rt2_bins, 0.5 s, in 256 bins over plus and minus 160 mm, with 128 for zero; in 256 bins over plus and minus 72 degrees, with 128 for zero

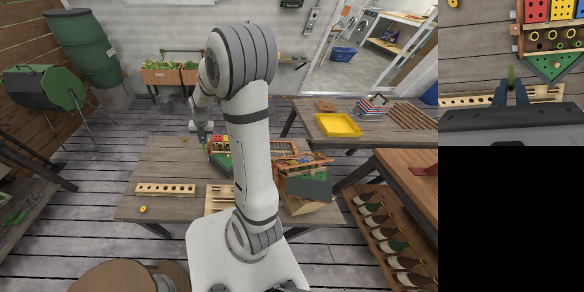R 511 56 226, 0 1 -100, -32 -95 -1, 14. Base. Head -17 50. Camera -2 127 789, 62 -19 -76, -29 -96 0

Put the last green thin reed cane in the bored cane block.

0 139 57 118 128 128 128 234 128 128 128 128 128
